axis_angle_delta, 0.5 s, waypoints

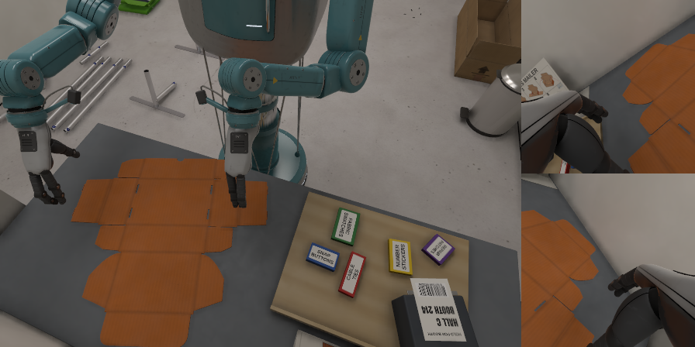R 623 -229 934, -6 -2 -100, 94 32 -7, 96, tips 15 -12 123, 21 106 124, 4 106 125. L 500 146 935, -5 -2 -100, -95 -32 6, 96, tips 15 12 123, 21 -106 124, 4 -106 125. Base. Camera 797 321 1499, -49 -20 -85, -34 94 -3

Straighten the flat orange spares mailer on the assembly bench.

right position: 0.0 0.1 -9.3; index: 0.0 0.0 0.0
left position: 0.0 0.0 -9.4; rotation: 0.61 -0.44 -0.66 0.1
